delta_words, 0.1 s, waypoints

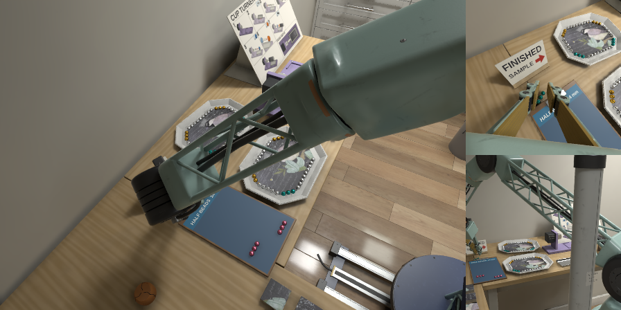R -191 701 391, -15 87 47, 95 0 30, 22. Camera 756, -5 80 60, 100 6 0

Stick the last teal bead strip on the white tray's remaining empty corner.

R down 24 tipaway 0
